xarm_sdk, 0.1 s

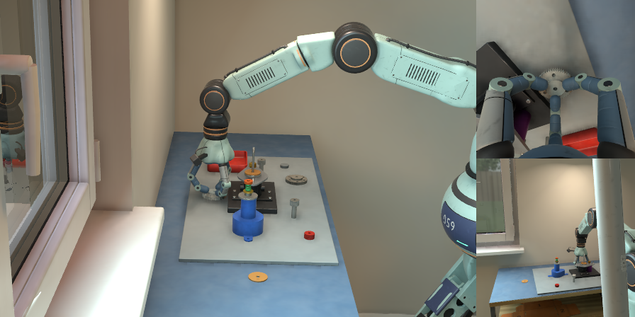R 584 -273 21, 0 0 -100, 18 -98 0, 25, tips 0 -22 132, 18 10 133, -17 9 133. Base. Camera 1174 1484 781, -33 -88 -34, -94 34 3
arm.set_servo_cartesian([584.0, -273.1, 21.0, 179.8, 0.1, 10.2])
arm.set_gripper_position(150)
arm.move_thumb(0.0, -21.6, 131.9)
arm.move_index(17.8, 9.9, 132.6)
arm.move_middle(-17.3, 9.3, 132.6)
base.move(0.0, 0.0, 0.0)

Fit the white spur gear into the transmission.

arm.set_servo_cartesian([584.1, -273.1, 40.9, 179.8, 0.1, 9.7])
arm.set_gripper_position(61)
arm.move_thumb(0.0, -19.0, 130.8)
arm.move_index(13.0, 7.9, 129.9)
arm.move_middle(-12.1, 7.3, 130.0)
base.move(-0.1, 0.1, 0.0)
